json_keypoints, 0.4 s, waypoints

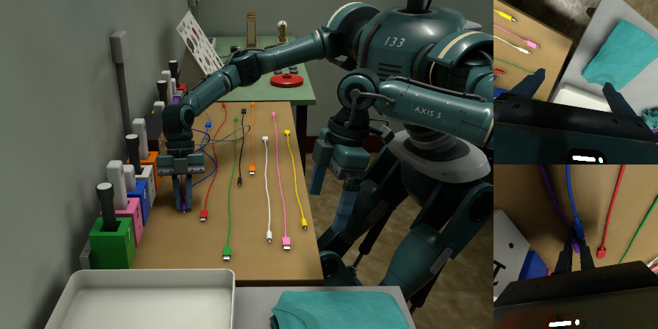R 596 -54 15, 10 34 -94, -97 25 -1, 15. L 428 328 180, 21 -3 -98, 14 99 0, 110. Base. Camera 835 1015 638, -32 -84 -43, -93 36 -2
{"right": {"points": [584.2, -94.1, 127.3, 612.4, -58.3, 14.9, 578.8, -49.4, 14.7]}, "left": {"points": [402.5, 331.9, 297.2, 437.0, 392.6, 180.0, 418.2, 263.9, 179.9]}, "base": [0.0, 0.0, 0.000]}

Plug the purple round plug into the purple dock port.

{"right": {"points": [584.1, -94.3, 132.3, 605.4, -56.7, 19.9, 586.1, -51.6, 19.7]}, "left": {"points": [402.8, 331.8, 297.1, 437.3, 392.5, 179.9, 418.5, 263.8, 179.8]}, "base": [0.0, -0.1, 0.000]}
